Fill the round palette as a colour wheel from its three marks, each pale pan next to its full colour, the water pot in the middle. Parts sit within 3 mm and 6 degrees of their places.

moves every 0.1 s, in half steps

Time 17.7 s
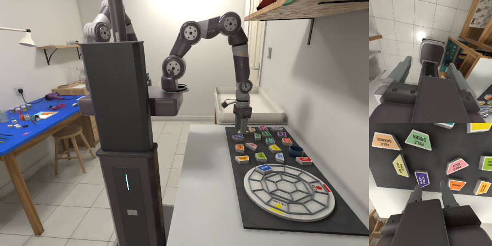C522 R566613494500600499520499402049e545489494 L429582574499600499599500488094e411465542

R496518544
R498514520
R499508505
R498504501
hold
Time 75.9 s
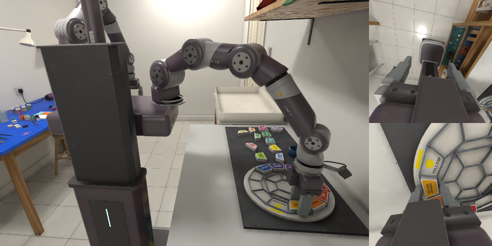C522 R582621373500600500511500599046e542515403 L424582525499600499599500489094e406465494

R498464504500496500500
R499462510500488500500
R503466521500468500500
R507472535500448500503
R509482551500426500500
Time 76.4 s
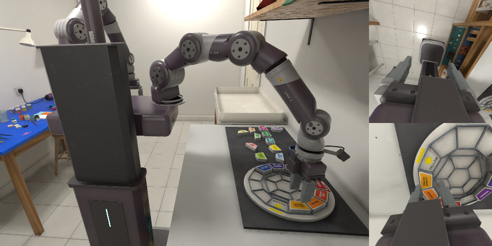C522 R583612378500600500487500599047e541507407 L424582525499600499599500489094e406465494

R509490559500412500500
R510494564502404499500
R511496566502402499500
R510498564502404499500
R510500564502404499500
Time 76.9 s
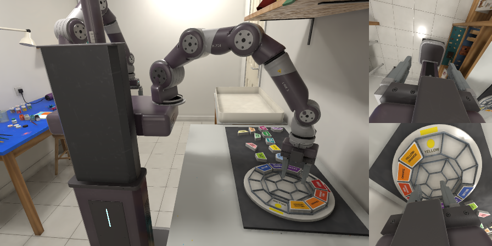C522 R586611393500600500419500559049e544502417 L424582525499600499599500489094e406465494

R510498564500404500500
R510498564500404500500
R511496563503404501500
R511498563503404501500
R510498564502404499500
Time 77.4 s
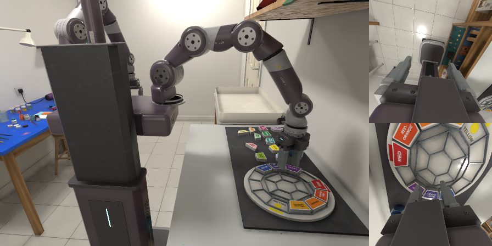C522 R590611413500600500408500461049e547500427 L424582525499600499599500489094e406465494

R510498564502404499500
R511498563502402499500
R510498564502404499500
R510498564500404500500
R510498564500402500500
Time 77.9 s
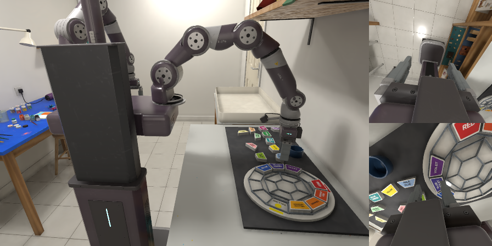C522 R593611429500600500466500406049e549500438 L424582526499600499599500489094e406465494

R510498564503402501500
R511498563503404501500
R511498563502404499500
R510498561502404499500
R511498563502402499500
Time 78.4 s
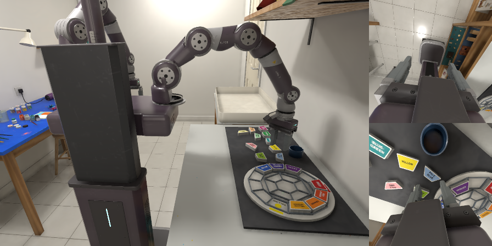C522 R597611448500600500564500423049e551501449 L424582526499600499599500489094e406465494

R511498563502404499500
R509502559502408499500
R509508555500414500500
R507512544500430500500
R506516534502448499500
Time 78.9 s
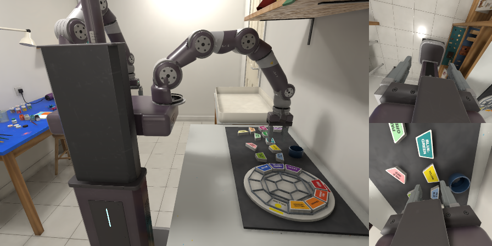C522 R600613464499600499600501495049e553505458 L424582526499600499599500489094e406465494

R502516520502468499500
R500514507502486499500
R498508501
hold
hold
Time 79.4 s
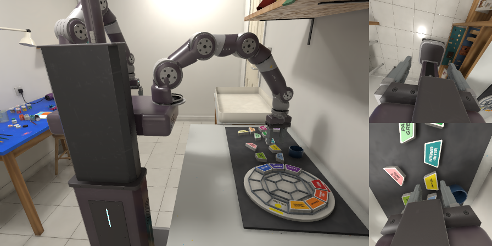C522 R601616467500600500599500510049e553508460 L424582526499600499599500489094e406465494

hold
R497498499500500500500
hold
R498498497
R497498495
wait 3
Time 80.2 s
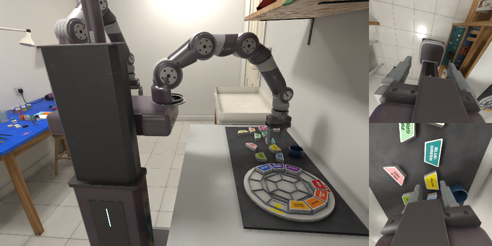C522 R600616467500600500599500510049e553508460 L424582526499600499599500489094e406465494

R501510497
R502522496
R502528496499502498500
R499530498
R499520498
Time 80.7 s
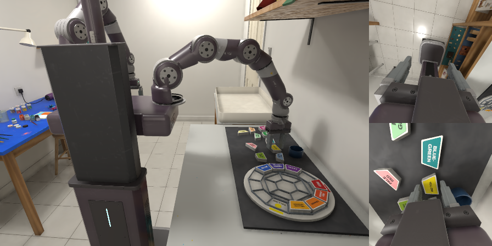C522 R601623466500600499600500509049e555514460 L424582526499600499599500489094e406465494

R497508499
R497502499
hold
hold
R499496498502500499482
